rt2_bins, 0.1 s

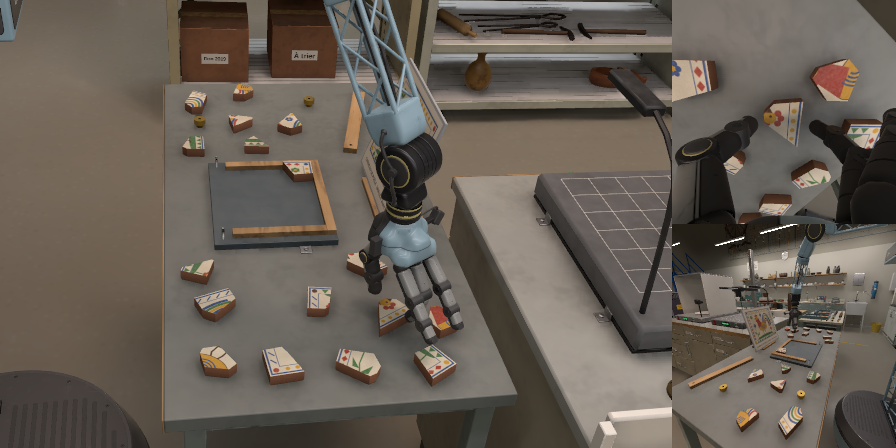R 754 -199 50, 1 -3 -100, 46 -89 3, 70, tips 0 -48 176, 30 124 157, 0 45 178, -30 122 159. Base. Camera 351 -1277 1013, 21 79 -58, 98 -21 7

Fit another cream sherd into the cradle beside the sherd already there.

0 128 128 123 128 128 128 137 128 128 128 128 128 128 128 128 128 128 128 128 128 128 128
